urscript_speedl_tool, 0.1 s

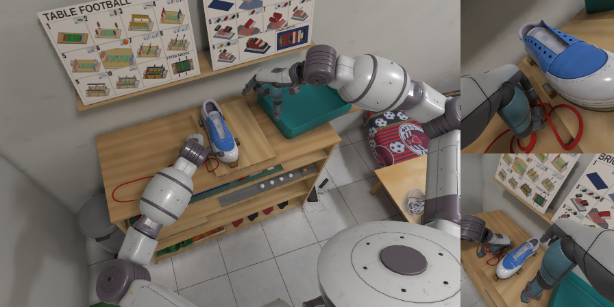R 103 726 671, -18 98 -6, -72 -9 69, 85, tips 22 -13 152, 22 130 153, 8 54 93. L -134 1047 667, -2 100 5, 20 5 -98, 7, tips 24 -39 133, 26 -79 135, 8 -54 92. Base. Camera 1826, 0 84 54, 100 0 0

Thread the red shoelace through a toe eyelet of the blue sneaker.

speedl(in_tool([0.000, 0.000, 0.000, 0.00, 0.00, 0.00]), a=5) # right
rq_move(74) # right
set_thumb([0.000, 0.000, 0.000]) # right
set_index([0.000, 0.000, 0.000]) # right
set_middle([0.000, 0.000, 0.000]) # right
speedl(in_tool([0.002, 0.001, 0.006, 0.00, 0.00, 0.00]), a=5) # left
rq_move(242) # left
set_thumb([-0.001, -0.027, -0.003]) # left
set_index([0.001, 0.012, -0.001]) # left
set_middle([0.000, 0.000, 0.000]) # left
set_base([0.000, 0.000, 0.00])
